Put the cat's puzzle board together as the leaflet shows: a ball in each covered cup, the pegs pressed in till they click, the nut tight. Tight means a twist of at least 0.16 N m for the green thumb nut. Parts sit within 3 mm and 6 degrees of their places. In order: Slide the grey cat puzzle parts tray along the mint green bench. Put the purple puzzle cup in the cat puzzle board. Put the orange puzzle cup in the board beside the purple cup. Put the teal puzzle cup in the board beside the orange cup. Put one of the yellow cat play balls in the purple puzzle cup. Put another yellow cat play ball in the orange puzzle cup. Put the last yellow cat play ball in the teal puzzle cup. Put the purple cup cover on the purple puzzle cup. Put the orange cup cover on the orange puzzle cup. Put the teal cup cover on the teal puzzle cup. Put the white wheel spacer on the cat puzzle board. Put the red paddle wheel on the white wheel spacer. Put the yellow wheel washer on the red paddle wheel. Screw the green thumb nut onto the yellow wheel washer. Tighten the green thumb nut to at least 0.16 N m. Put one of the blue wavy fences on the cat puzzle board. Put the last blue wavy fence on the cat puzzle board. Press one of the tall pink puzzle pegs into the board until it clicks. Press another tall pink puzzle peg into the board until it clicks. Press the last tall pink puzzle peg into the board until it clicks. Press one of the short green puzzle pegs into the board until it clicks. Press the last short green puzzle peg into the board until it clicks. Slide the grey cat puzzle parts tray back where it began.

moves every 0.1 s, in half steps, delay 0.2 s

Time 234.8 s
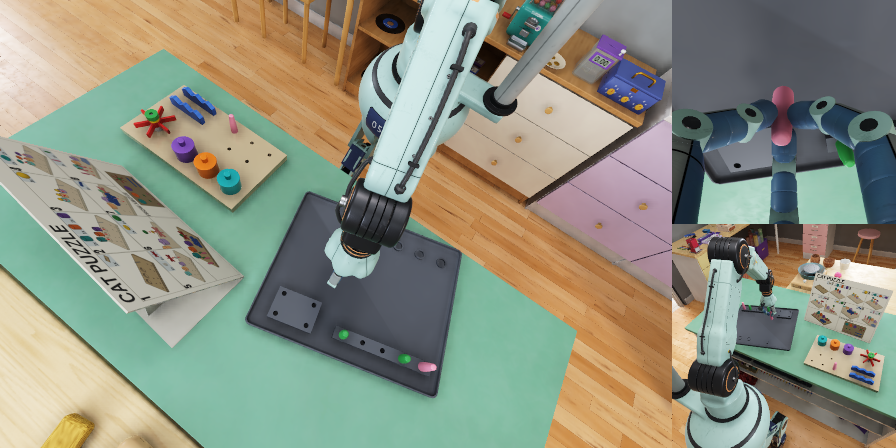C564 R523649296500600500545500411009t500486645i510506644m490506644e546527355

R443498589
R443498589502502501500
R445498591
R445500591
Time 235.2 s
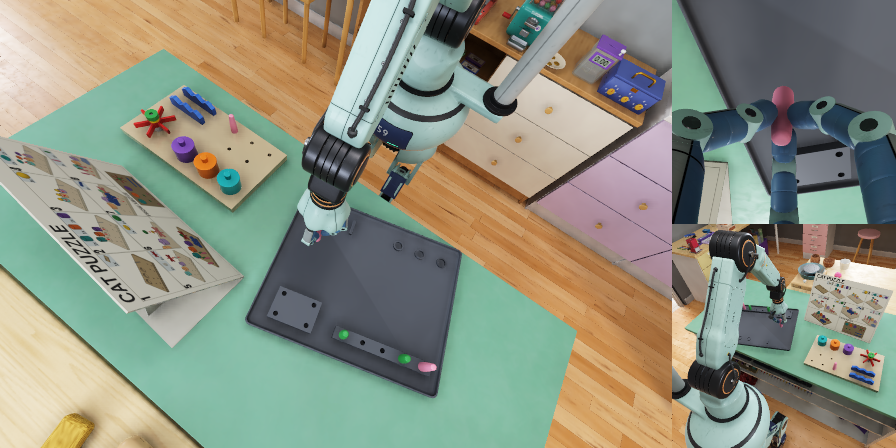C564 R511648316500600500545500411009t500486645i510506644m490506644e540520365

R443500589
R443500589
R444502592
R444502588502502501500
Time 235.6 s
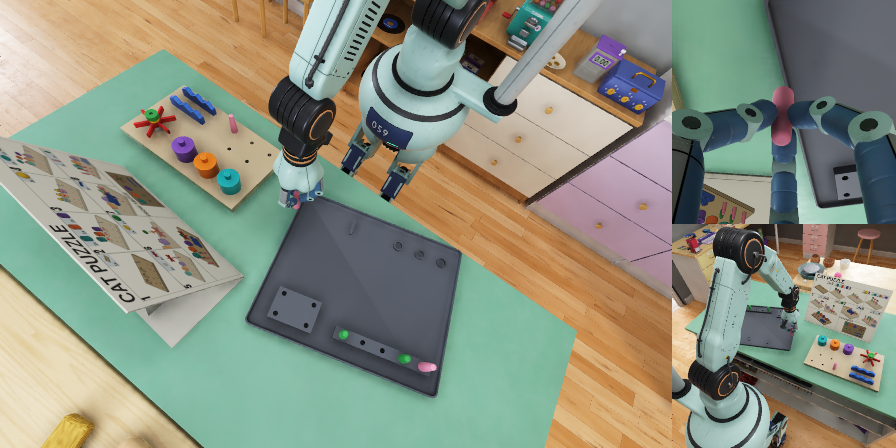C564 R498648336500600500545500410009t500486645i510506644m490506644e535516374

R443502589
R443504589
R443506589
R444506588
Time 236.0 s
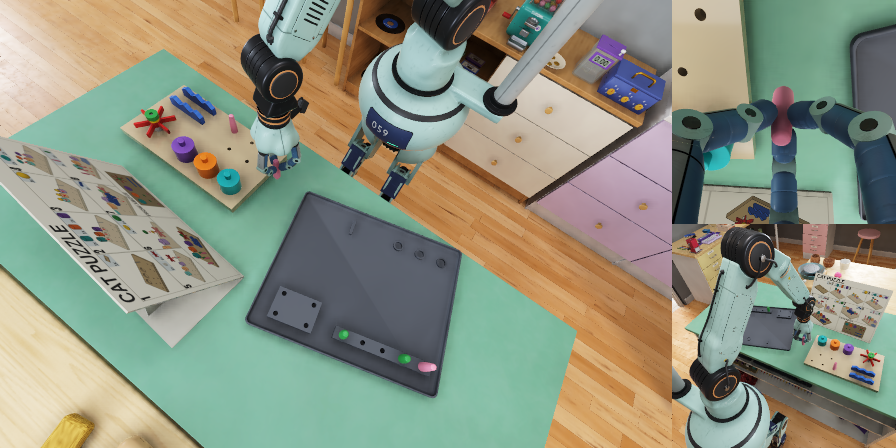C564 R487648353500600500544500410009t500486645i510506644m490506644e529515383

R444508588
R450510582502502501500
R457512570
R473516544
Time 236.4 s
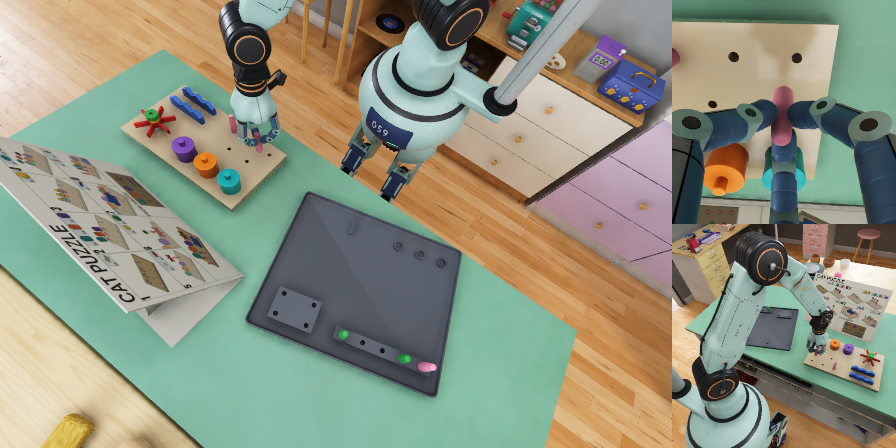C564 R473650375500600500544500410009t500486645i510506644m490506644e522516390

R486518522
R496514507
R499504502
R500500500
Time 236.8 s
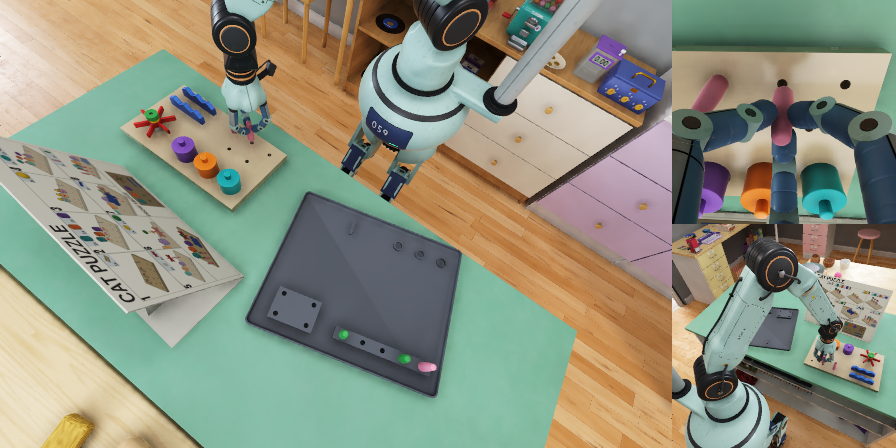C564 R468653383500600500543500410009t500486645i510506644m490506644e517518394

hold
hold
R501504498502500501500
R503508499503500502500
R502510501
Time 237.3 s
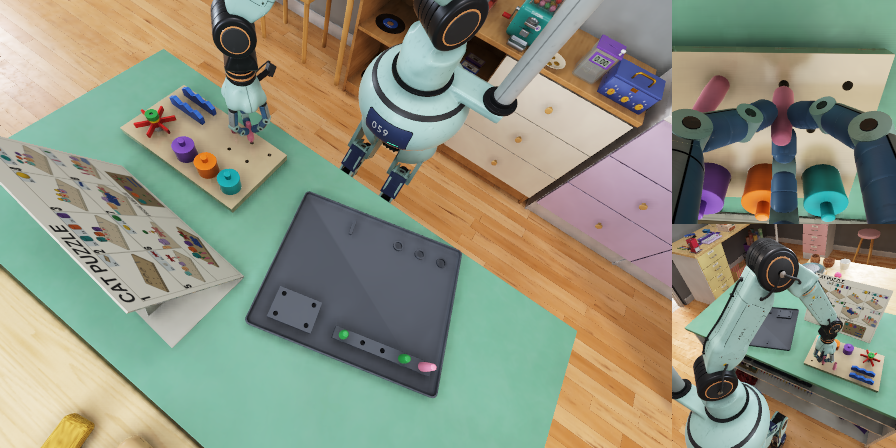C564 R468654383500600501543501410009t500486645i510506644m490506644e516519394

R500510500
R498512499
R498510499
R500510500
